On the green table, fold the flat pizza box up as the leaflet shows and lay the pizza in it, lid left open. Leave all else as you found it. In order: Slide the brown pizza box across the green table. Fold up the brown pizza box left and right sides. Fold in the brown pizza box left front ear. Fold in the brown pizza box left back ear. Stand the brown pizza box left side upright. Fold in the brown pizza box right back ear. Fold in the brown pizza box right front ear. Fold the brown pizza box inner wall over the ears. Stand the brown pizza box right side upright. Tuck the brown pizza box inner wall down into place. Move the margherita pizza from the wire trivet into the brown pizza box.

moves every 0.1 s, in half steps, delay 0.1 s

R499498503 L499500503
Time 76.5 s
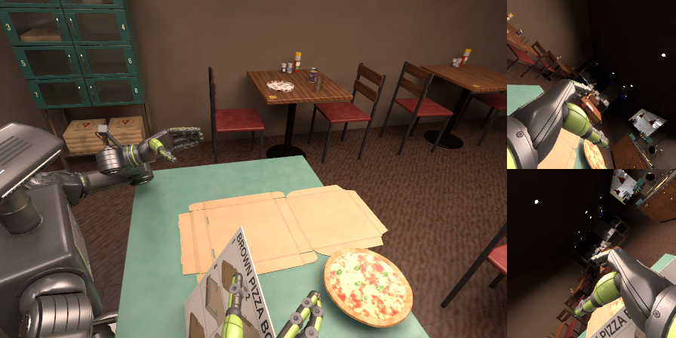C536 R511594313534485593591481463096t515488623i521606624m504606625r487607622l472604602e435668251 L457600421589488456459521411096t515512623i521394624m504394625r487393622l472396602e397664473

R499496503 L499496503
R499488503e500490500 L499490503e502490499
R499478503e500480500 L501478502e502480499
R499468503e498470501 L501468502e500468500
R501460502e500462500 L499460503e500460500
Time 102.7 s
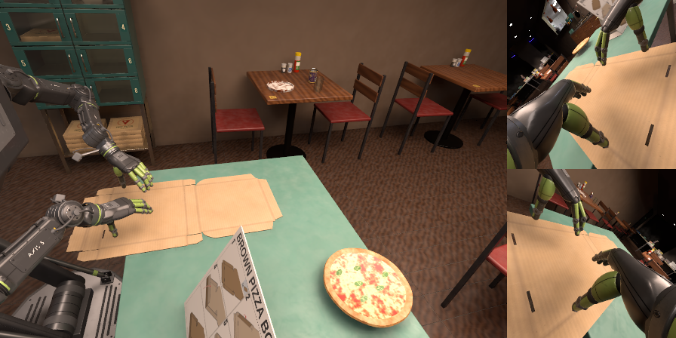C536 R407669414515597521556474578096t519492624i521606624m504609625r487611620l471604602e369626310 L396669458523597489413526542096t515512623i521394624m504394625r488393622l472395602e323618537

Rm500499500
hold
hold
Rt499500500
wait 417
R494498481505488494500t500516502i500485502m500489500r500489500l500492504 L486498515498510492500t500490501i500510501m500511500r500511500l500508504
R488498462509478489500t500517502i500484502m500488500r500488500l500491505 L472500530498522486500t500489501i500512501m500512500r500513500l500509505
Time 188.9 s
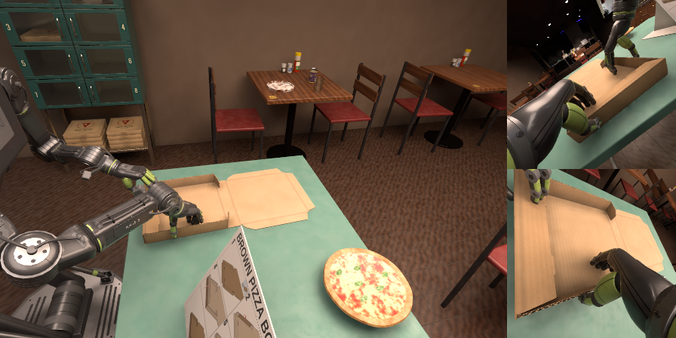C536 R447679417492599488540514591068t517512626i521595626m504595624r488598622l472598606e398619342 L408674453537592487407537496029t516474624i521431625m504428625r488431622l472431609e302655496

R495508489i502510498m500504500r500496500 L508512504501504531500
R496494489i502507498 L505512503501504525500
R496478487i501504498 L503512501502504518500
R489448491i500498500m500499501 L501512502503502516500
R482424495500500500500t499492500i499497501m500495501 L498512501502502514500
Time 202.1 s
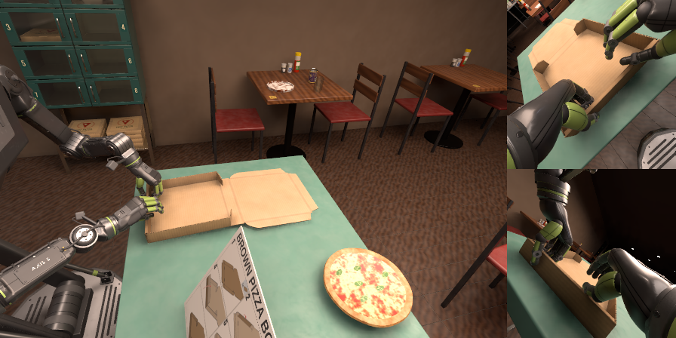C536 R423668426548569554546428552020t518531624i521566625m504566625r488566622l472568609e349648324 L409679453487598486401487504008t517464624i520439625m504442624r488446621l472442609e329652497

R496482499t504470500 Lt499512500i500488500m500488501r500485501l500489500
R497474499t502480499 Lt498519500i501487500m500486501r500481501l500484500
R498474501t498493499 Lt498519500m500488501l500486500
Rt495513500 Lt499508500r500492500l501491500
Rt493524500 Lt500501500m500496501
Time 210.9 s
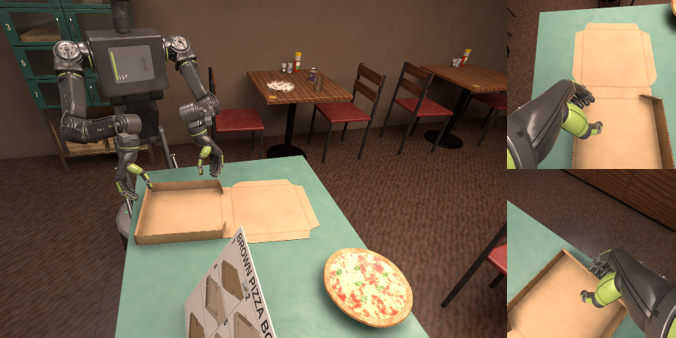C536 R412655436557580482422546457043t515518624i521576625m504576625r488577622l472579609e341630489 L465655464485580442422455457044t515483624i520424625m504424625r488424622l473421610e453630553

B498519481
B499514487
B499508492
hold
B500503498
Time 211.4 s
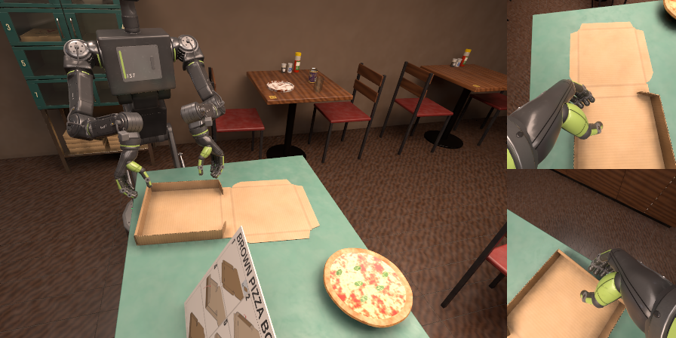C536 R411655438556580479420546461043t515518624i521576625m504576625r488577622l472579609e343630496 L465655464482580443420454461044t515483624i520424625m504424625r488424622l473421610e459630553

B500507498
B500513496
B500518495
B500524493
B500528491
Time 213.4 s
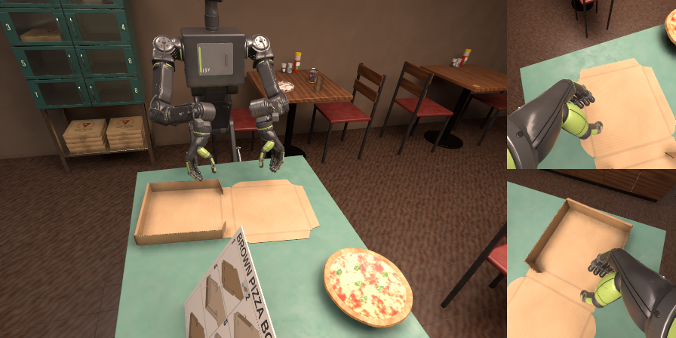C536 R465655464551580468414546479043t515518624i521576625m504576625r488577622l472579609e408630534 L523655478471580448413455479044t515483624i520424625m504424625r488424622l473421610e533630566

B502571477
B502571477
B501570477
B501569478
B502567479
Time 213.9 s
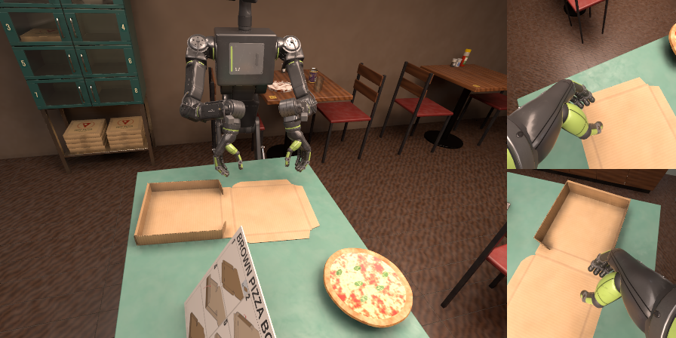C536 R489655471548580463412546486043t515518624i521576625m504576625r488577622l472579609e438630546 L548655480466580451412455486044t515483624i520424625m504424625r488424622l473421610e565630567

B502565479
B501564479
B501561480
B501558481
B501555482
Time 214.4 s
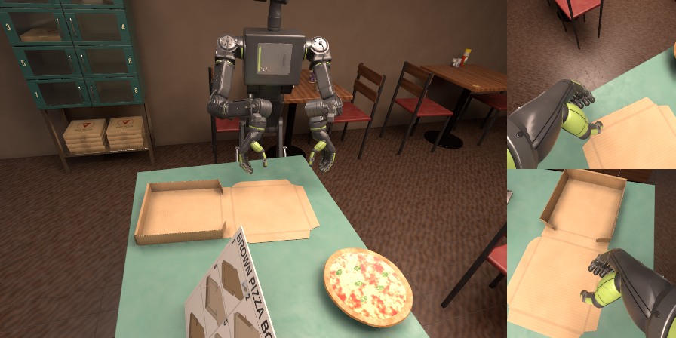C536 R511655476545580460411546493043t515518624i521576625m504576625r488577622l472579609e466630554 L571655480463580453411454493044t515483624i520424625m504424625r488424622l473421610e595630566

B501552483
B501548485
B501544486
B501541487
B500536488
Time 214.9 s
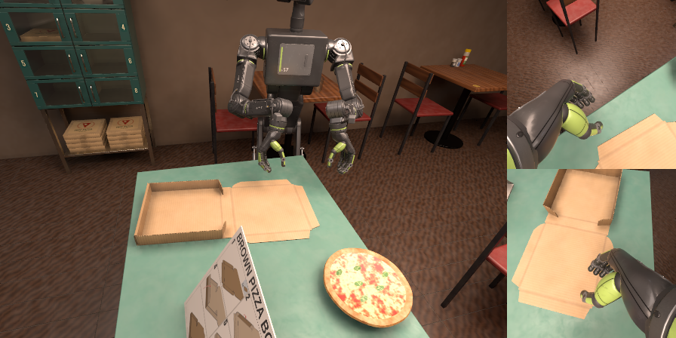C536 R528655479542580457411546498043t515518624i521576625m504576625r488577622l472579609e489630560 L588655479460580456411454498044t515483624i520424625m504424625r488424622l473421610e618630563

B500531490
B500526492
B500522493
B500517494
B500511496
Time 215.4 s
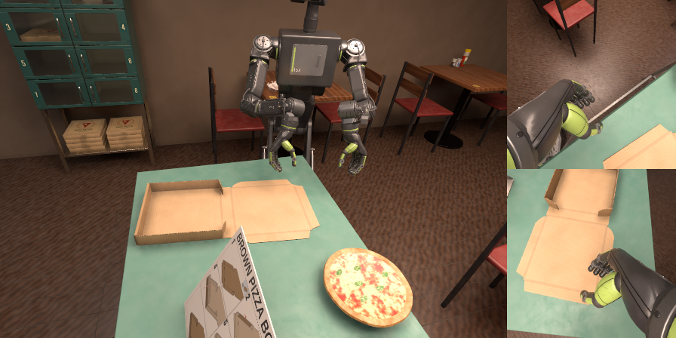C536 R538655480541580456411546501043t515518624i521576625m504576625r488577622l472579609e502630562 L598655478458580457411455501044t515483624i520424625m504424625r488424622l473421610e631630561

B500506498
B501504499
B504508496
B507516491
B511525486
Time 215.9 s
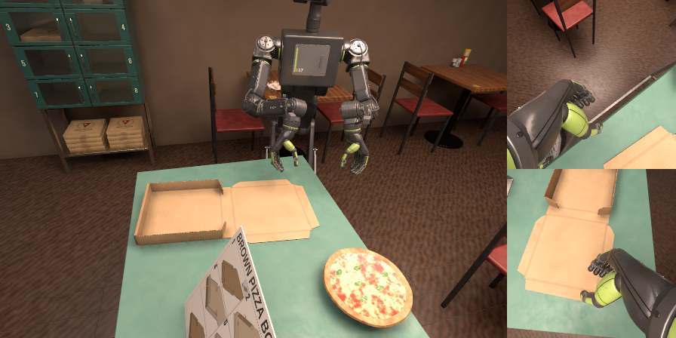C536 R539655479540580455411546502043t515518624i521576625m504576625r488577622l472579609e506630562 L599655477458580457411455503044t515483624i520424625m504424625r488424622l473421610e635630559

B515534482
B519543478
B522549474
B525554471
B527558468
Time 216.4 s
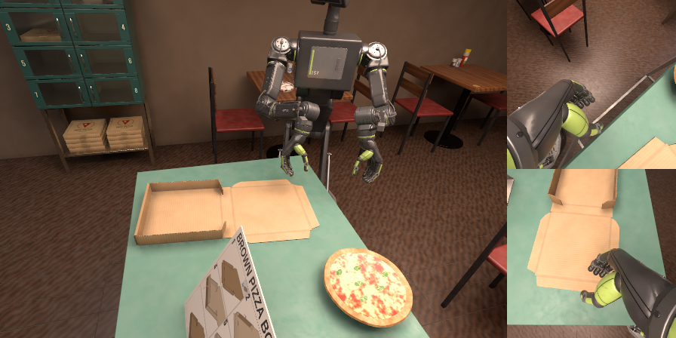C536 R549655472536580452412546509043t515518624i521576625m504576625r488577622l472579609e520629558 L608655465455580461411455510044t515483624i520424625m504424625r488424622l473421610e649630546

B528561466
B529562466
B529563467
B528562467
B527559468
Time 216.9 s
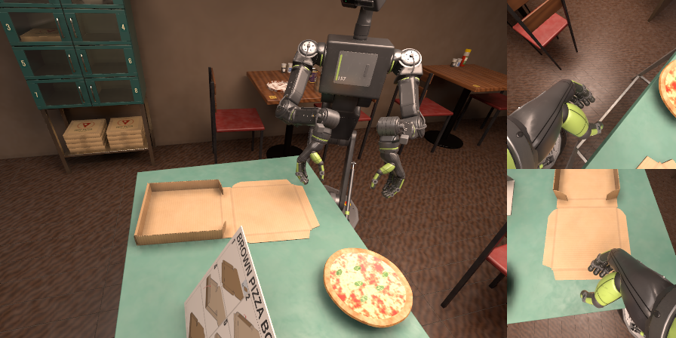C536 R561655459530580448413546520043t515518624i521576625m504576625r488577622l472579609e543630548 L619655444450580467413455521044t515483624i520424625m504424625r488424622l473421610e669630520

B525555470
B523550473
B519543477
B516536481
B512528485
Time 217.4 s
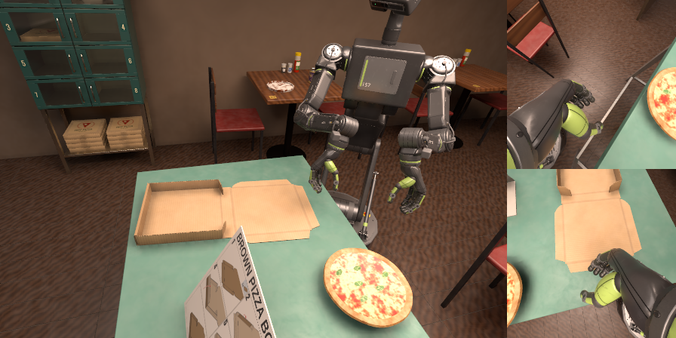C536 R570656447525580446416546529043t515518624i521576625m504576625r488577622l472579609e562630538 L627655427447580472416454529044t515483624i520424625m504424625r488424622l473421610e684630496

B509519489
B504510495
B503504498
B509506496
B518512492
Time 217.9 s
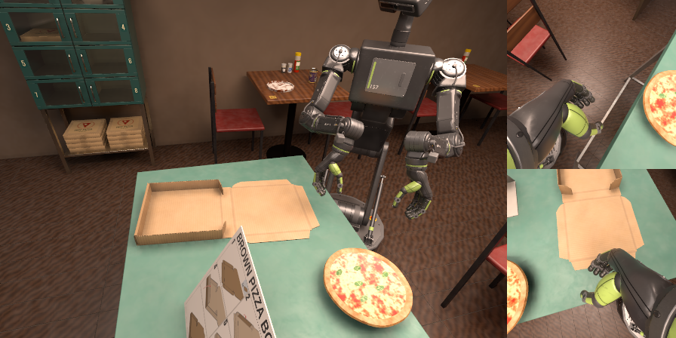C536 R572655444523580445417546531043t515518624i521576625m504576625r488577622l472579609e567630534 L628655422446580474417455532044t515483624i520424625m504424625r488424622l473421610e688630488

B527519488
B535525485
B543530482
B548533480
B551535479
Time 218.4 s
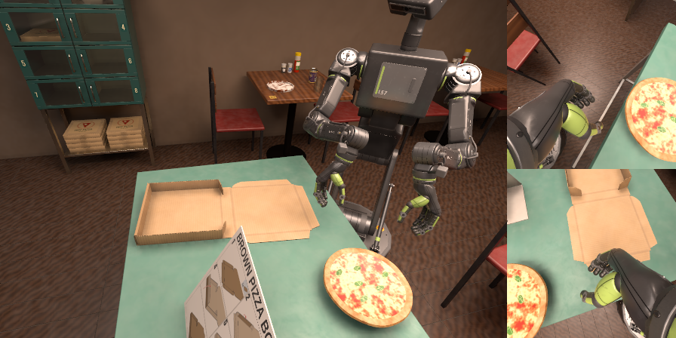C536 R570655427520580444419546536043t515518624i521576625m504576625r488577622l472579609e570629519 L625655402445580476418455536044t515483624i520424625m504424625r488424622l473421610e688630468

B552536478
B553536477
B552535478
B548533479
B543530482
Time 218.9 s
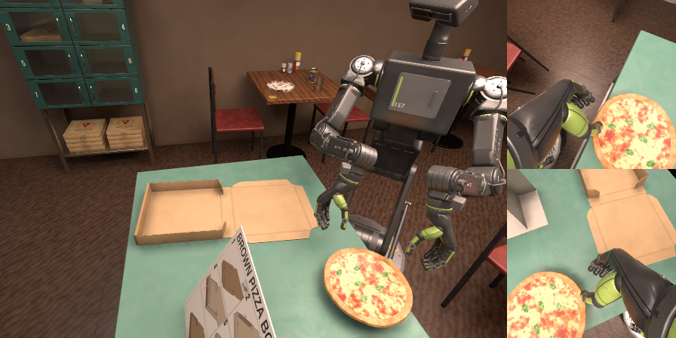C536 R565655401516580442422546542043t515518624i521576625m504576625r488577622l472579609e573630493 L617655372443580481422455543044t515483624i520424625m504424625r488424622l473421610e687630433

B537526484
B529520487
B520514491
B512508495
hold
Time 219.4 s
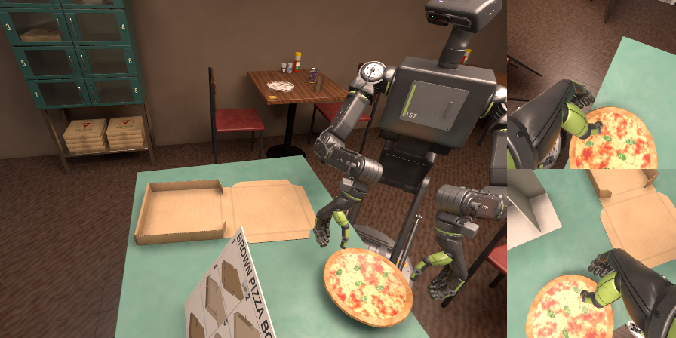C536 R561656387513580442424546546043t515518624i521576625m504576625r488577622l472579609e573630477 L612655355442580484424455546044t515483624i520424625m504424625r488424622l473421610e684630410

hold
hold
hold
hold
R478516476495498491500 L489516472507498510500
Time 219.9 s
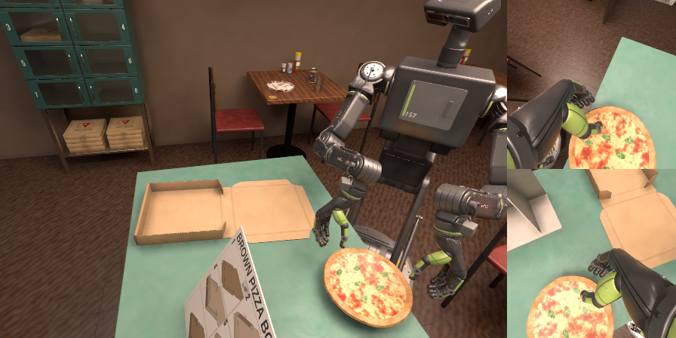C536 R561655387513580441424546546043t515518624i521576625m504576625r488577622l472579609e573630476 L612655355442580484424455547044t515483624i520424625m504424625r488424622l473421610e684630408

R460528458490498482500 L479528454512498519500
R467522468491500486500 L484522467
L495506489502500506500
hold
hold
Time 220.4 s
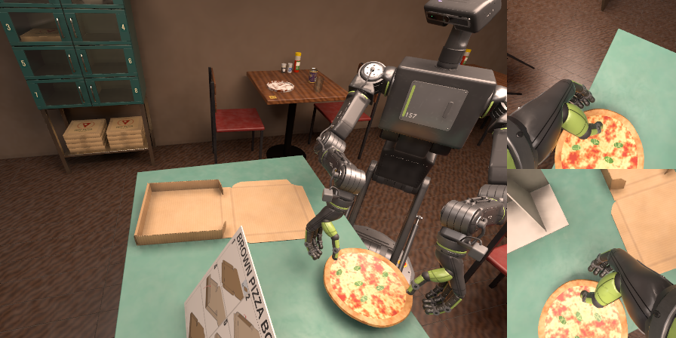C536 R555660380520576438428555543043t515518624i521576625m504576625r488577622l472579609e573628473 L608660348435575488428445543044t515483624i520424625m504424625r488424622l473421610e682628408

hold
hold
R500520500495500491500 L501520497504500507500
R500542500491500484500 L505542496509500514500
R501554502492500488500 L506554498508500512500
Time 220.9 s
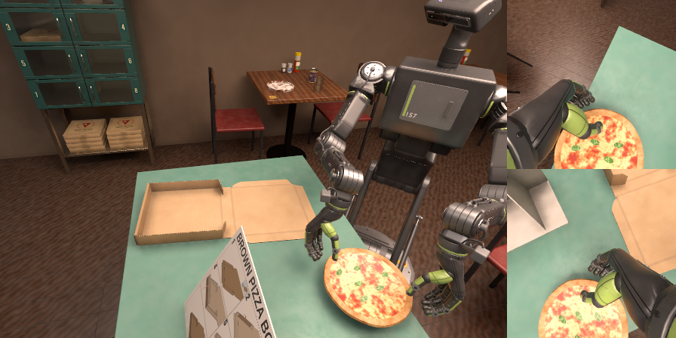C536 R556663380523573436431559542043t515518624i521576625m504576625r488577622l472579609e574628474 L608662348433573489430442542044t515483624i520424625m504424625r488424622l473421610e682629408

R504550501 L501552502
R513538496 L490540509
R522524491 L481522514
R522508489 L479508515
R518500492 L483500514
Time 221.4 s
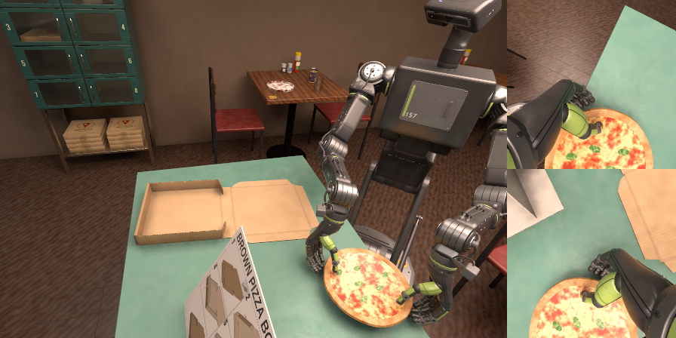C536 R559673379526571434433562540043t515518624i521576625m504576625r488577622l472579609e577632476 L606673350430571491433438540044t515483624i520424625m504424625r488424622l473421610e682633411

R518496492 L485496513
R515496493 L487494511
R510496497 L494496506
hold
hold
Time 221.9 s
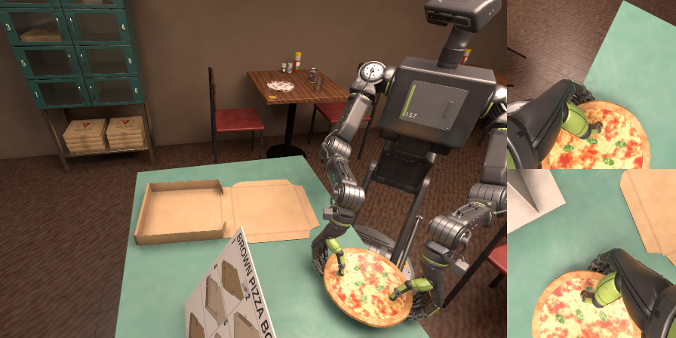C536 R562673377525571434433562540043t515518624i521576625m504576625r488577622l472579609e579632473 L602673352430571491432438540044t515483624i520424625m504424625r488424622l473421610e679632413

hold
hold
hold
R501496504 L501498504
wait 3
R503498501504500507500t500505500i500496500m500495500r500495500l500496500 L499496504496500495500t500495500i501505500m500505500r500505500l500503500
R506498498508500512500 L497496505492500488500
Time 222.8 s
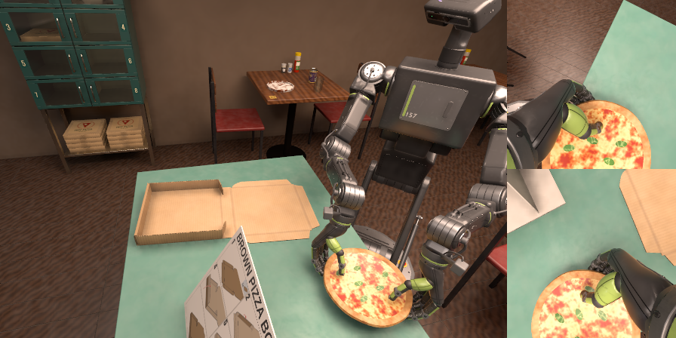C536 R562673377525571434432561541043t515518624i521576625m504576625r488577622l472579609e579632474 L603673352430571491432439540044t515483624i521424625m504424625r488424622l473421610e679633413

R508498498509500514500t500505500i500496500m500495500r500495500l500496500 L495498506491500484500m500505500r500505500l500503500
R506498498509500514500t500499500i500501500m501500500r500494500l500494500 L495498504491500486500t500497500i500499500m500503500r500503500l500503500
R506498498509500514500t500503500i500498500m500500499 L495498506491500486500t500497500l500503500
R508498498509500514500t500504499 L495496506491500486500t500499500i499503500r500504500l500507500
R506492500505500509500m500499500e500488487 L497492505493500492500t499496499i500506499
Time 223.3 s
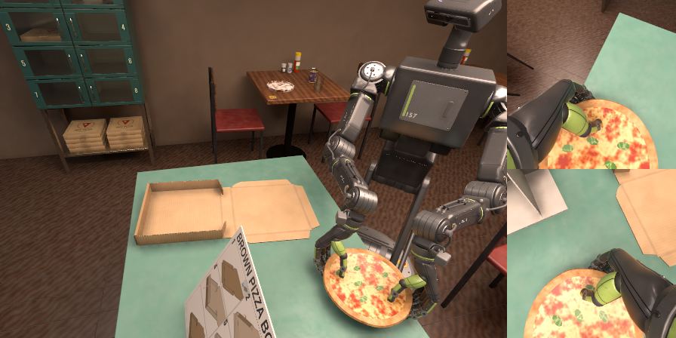C536 R563673376516579440425549545036t516521624i521575625m504571625r488568622l472571609e581630470 L602673353440579485425451545036t516478624i521423626m504431625r488430621l473426610e675630413

R504486501t499505499 L499486503497500497500l500500499e496490493
R503476501501500502500i500495499 L499476503i500506499l500500499
R504468501 L501468504
R506460506 L504462507
R511456513 L508458512
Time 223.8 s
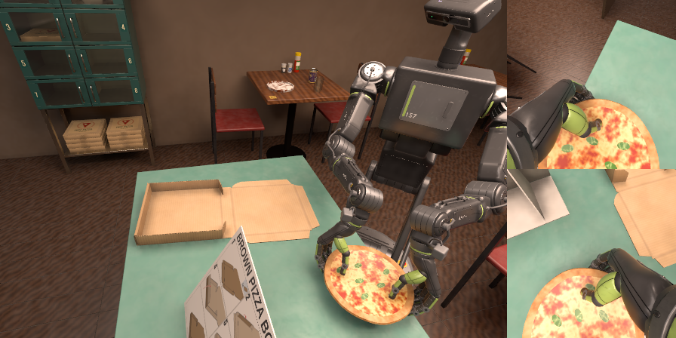C536 R563669376514580442424546546036t516522624i521576625m504570625r488567622l472571609e580628469 L602669353442580484424454545035t516478624i521424626m504431625r488433622l472428609e675629412

R517460526 L515460527
R524470536 L522470537
R517482528 L517482528
R508492512
hold
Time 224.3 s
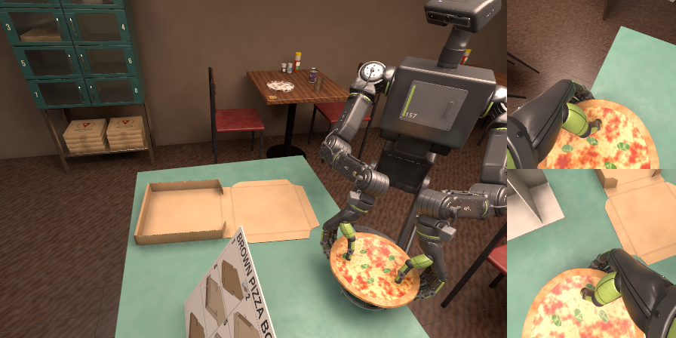C536 R567662382513580441424546545035t517522624i521576625m504570625r488567622l472571609e579631473 L605662359442580484424454546035t516478624i521424626m504431625r488433622l472428609e678632412

L501498502499502498500
R503496501
hold
R503496503501502502500 B499499500
B495496502
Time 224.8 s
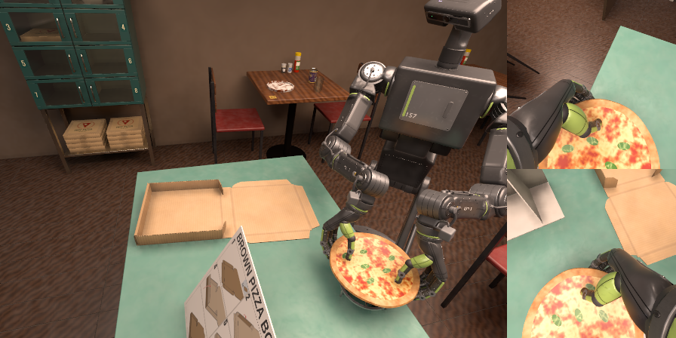C536 R567662382514580441424546545035t517522624i521576625m504570625r488567622l472571609e579631473 L605662359442580484424454546035t516477624i521424626m504431625r488433622l472428609e679632412

B488491505
B478484508
B469476511
B462470514
B456466516
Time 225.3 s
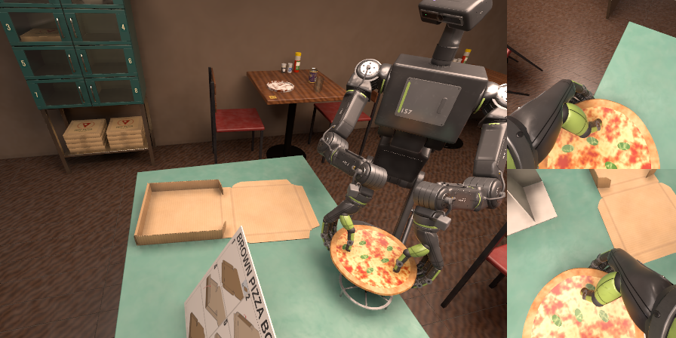C536 R569662393515580442423546544035t516522624i521576625m504570625r488567622l472571609e578632482 L608662370442580483423454544035t516477624i521424626m504431625r488433622l472428609e680632423

B452462518
B449460519
B448459520
B448459520
B450460519
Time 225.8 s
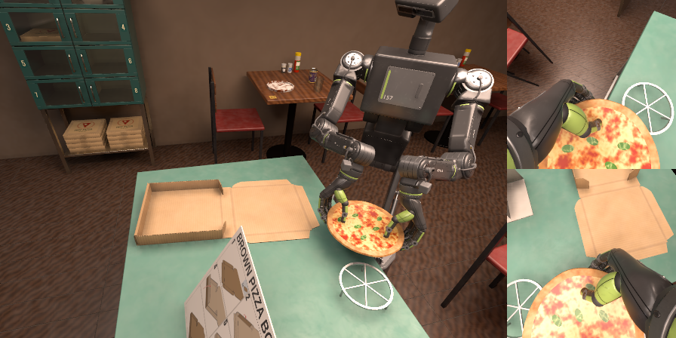C536 R572662420519580443420546538035t516522624i521576625m504570625r488567622l472571609e575631508 L612662400444580479420454539035t516477624i521424626m504431625r488433622l472428609e680632457

B454464517
B459469515
B465474513
B473479510
B482486507
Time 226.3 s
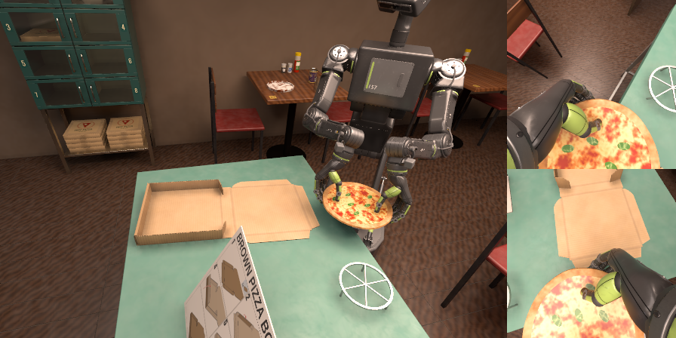C536 R573662443522580444418546534035t516522624i521576625m504570625r488567622l472571609e572631532 L615662425445580476418454534035t516477624i521424626m504431625r488433622l472428609e679632487

B492493503
B497496502
B497491505
B494481509
B490471514
